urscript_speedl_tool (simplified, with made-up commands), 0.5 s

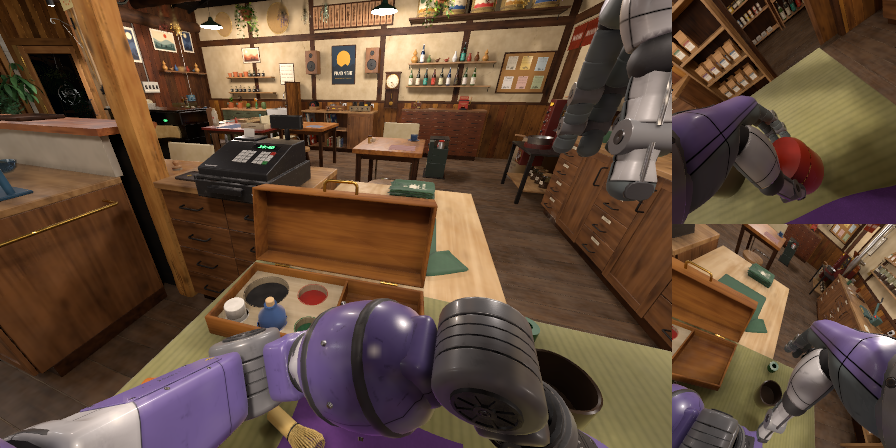R 171 37 172, 0 100 0, 48 0 88, 96, tips 15 -12 123, 21 106 124, 4 106 125, -13 107 122. L 207 374 83, 0 100 0, -97 0 26, 60, tips 15 -4 125, 24 -78 125, 6 -79 125, -10 -40 63. Base. Head 29 28. Camera 466, 0 46 89, 100 0 0

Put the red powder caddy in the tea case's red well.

right: speedl(in_tool([0.000, 0.000, 0.000, 0.00, 0.00, 0.00]), a=5)
right: rq_move(0)
right: set_thumb([0.000, 0.000, 0.000])
right: set_index([0.000, 0.000, 0.000])
right: set_middle([0.000, 0.000, 0.000])
right: set_ring([0.000, 0.000, 0.000])
left: speedl(in_tool([-0.118, 0.191, -0.034, 0.00, 0.00, 0.00]), a=5)
left: rq_move(136)
left: set_thumb([-0.001, -0.003, 0.001])
left: set_index([0.000, 0.003, 0.000])
left: set_middle([0.000, 0.002, 0.001])
left: set_ring([0.000, -0.002, -0.009])
set_base([0.000, 0.000, 0.000])
set_head([0.00, 0.00])
